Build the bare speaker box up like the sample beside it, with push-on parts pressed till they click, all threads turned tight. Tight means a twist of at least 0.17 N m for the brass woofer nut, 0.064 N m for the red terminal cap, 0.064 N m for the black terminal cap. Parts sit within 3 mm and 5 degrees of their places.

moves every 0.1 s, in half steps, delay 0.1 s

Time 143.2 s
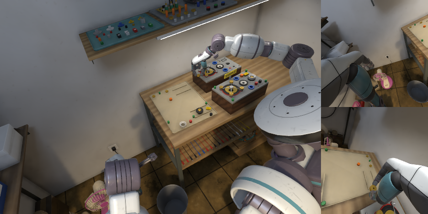C544 R538691523500600499405500530007t522538653i524577655m509555579e669656480 L440660325500600501569501427119t521514652i530370654m506370654e464677216

R561482592500504500500e514496495
R560484590502504499500e508490497
R560488590502504499500
R560494590
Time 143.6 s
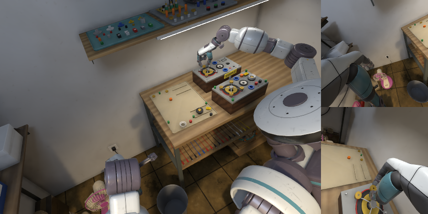C544 R551687542500600499405500532007t522538653i524577655m509555579e671656479 L440660326500600501569501427119t521514652i530370654m506370654e464677216

R558512589502502499500
R551530579502504499500
R532542551e500508500
R512544521
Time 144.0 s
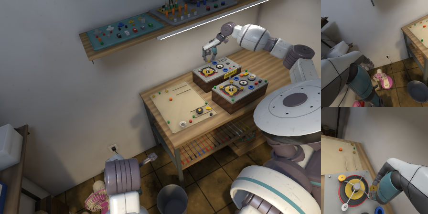C544 R563690560500600499406500534007t522538653i523577655m509555579e670658480 L440660326500600501569501427119t521514652i530370654m506370654e464677216

R502528503
hold
hold
hold
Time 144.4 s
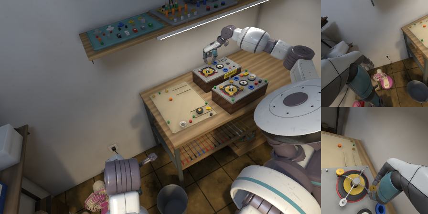C544 R564695561500600500406500534007t522538653i524577655m509555579e671659480 L440660326500600501569501427119t521514652i530370654m506370654e464677216

R498504501t500508498i501491498m500501500
R498508501t500509498
R498510501i502490498
R500508500
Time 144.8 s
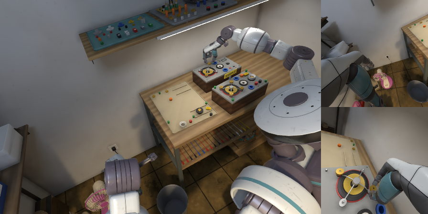C544 R564696561500600500406500534008t521539653i523577655m509556579e671659480 L440660326500600501569501427119t521514652i530370654m506370654e464677216

R500510500
R500510500
R500510500
R500508500
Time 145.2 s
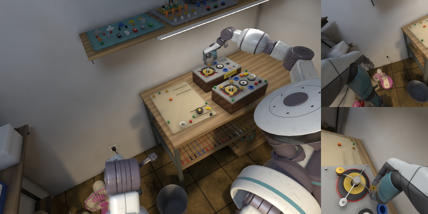C544 R564698561500600500406500534008t521538653i524577655m509556579e671660480 L440660326500600501569501427119t521514652i530370654m506370654e464677216

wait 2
R500504500t500505499i500495499
Rt501500500i500499500
Rt500499500i500501500
Rt500499500
R500502500t500499500i500501500
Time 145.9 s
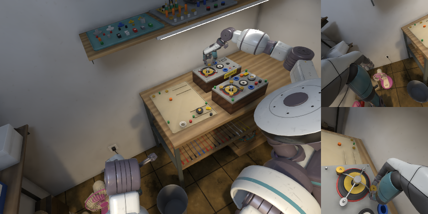C544 R564699561500600500406500534009t521537653i524577656m509556579e671660480 L440660325500600501569501427119t521514652i530370654m506370654e464677216

Rt500499500i500501500
Rt500495500i499505500m500500501
Rt500495500i499507499m500501504
Ri499505499m500498508
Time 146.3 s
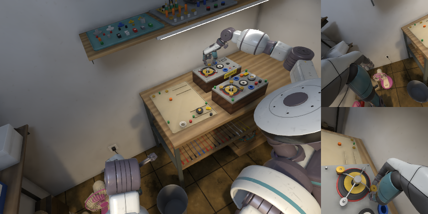C544 R564699561500600500406500534014t521534653i524580656m509556579e671660480 L440660326500600501569501427119t521514652i530370654m506370654e464677216

Rt501500500m500496507
Rm500499508
Ri500499500m500500506
R510504507t500501500m500502504
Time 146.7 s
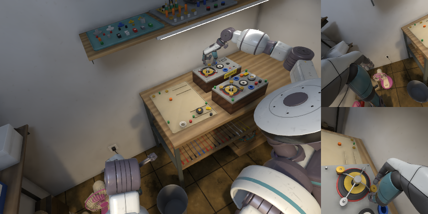C544 R564699561500600500406500534016t522532653i523584655m509554589e671660480 L440660326500600501569501427119t521514652i530370654m506370654e464677216

R527508520m500500503
R519510526
R487506524
R462502498e474494509
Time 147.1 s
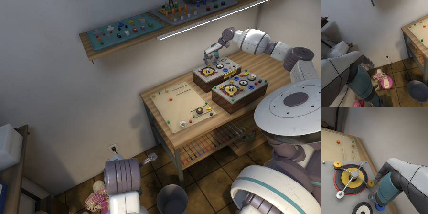C544 R567701565500600500406500534015t522533653i523583655m509554592e671661480 L440660326499600501569501427119t521514652i530370654m506370654e464677216

R457500454e501492502
R486498439e533496488
R517498451500500500500
R536496496t502503499
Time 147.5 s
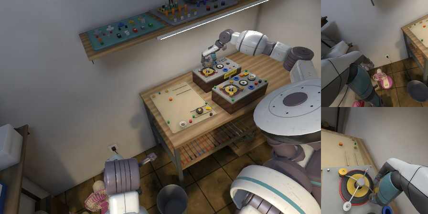C544 R561701558500600500406500534017t520531654i523584655m509554593e671661480 L440660326500600501569501427119t521514652i530370654m506370654e464677216

R539506544
R513502562
R486504549t500499500
R465500503
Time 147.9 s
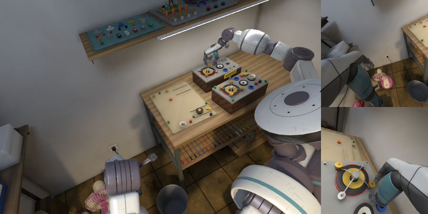C544 R566701565500600499406500534015t521533653i523584655m509554593e671661480 L440661326500600501569501427119t521514652i530370654m506370654e464677216

R462496454e508494497
R483496438e535492487
R516496454t503503500
R538500498
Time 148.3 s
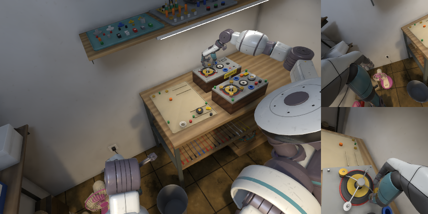C544 R561701557501600500406501534017t521531653i523584655m509554593e671660480 L440660325500600501569501427119t521514652i530370654m506370654e464677216

R540502545
R514502561
R485504548
R464502504
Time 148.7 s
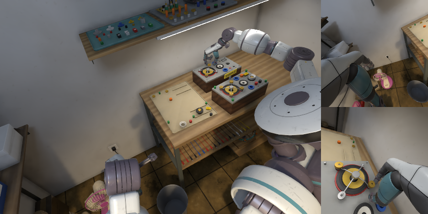C544 R566701565500600499406500534016t521532653i523584655m509554593e671661480 L440660326500600501569501427119t521514652i530370654m506370654e464677216

R460498455e504492499
R486496439
R518496453
R536498496t502503500
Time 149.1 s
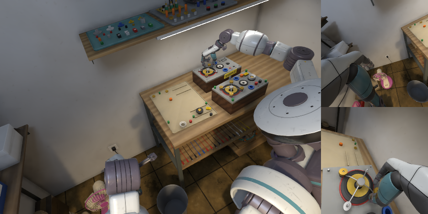C544 R562701558501600500406501534018t520531653i523585655m509554593e671660480 L440660326500600501569501427119t521514652i530370654m506370654e464677216

R537502545t501501500
R514504561
R485504548
R464500504
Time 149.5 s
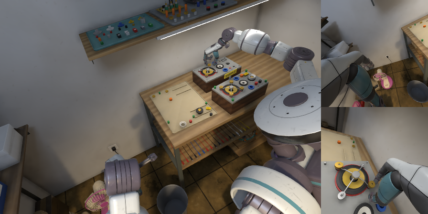C544 R566701565500600499406500534016t522533653i523584655m509554593e671661480 L440660326500600501569501427119t521514652i530370654m506370654e464677216

R460498455e503492500
R486498439e535492487
R517498451
R536498496
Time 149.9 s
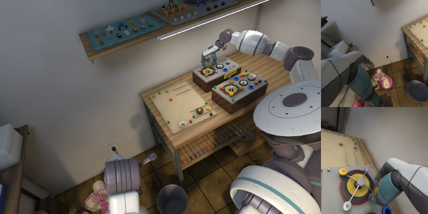C544 R561701557501600500406501534017t520531653i523584655m509554593e671660480 L440660326500600501569501427119t521514652i530370654m506370654e464677216

R540506545
R514502564
R483504549
R464500504
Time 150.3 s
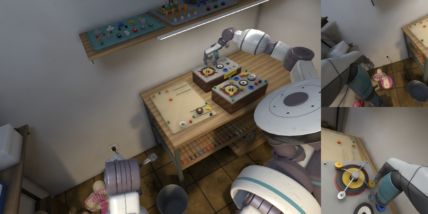C544 R566701565500600499406500534017t521532653i523584655m509554593e671661480 L440661326500600501569501427119t521514652i530370654m506370654e464677216

R462498454e506492498
R486496439
R515496452
R535498497t501503500
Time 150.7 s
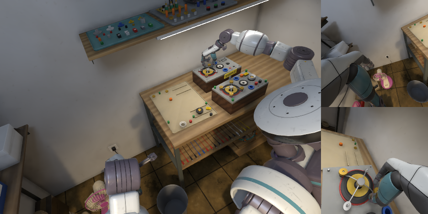C544 R562701557501600500406501534017t521531653i523584655m509554593e671660480 L440660325500600501569501427119t521514652i530370654m506370654e464677216

R538502546t500501500
R515502563
R485504548
R471500521
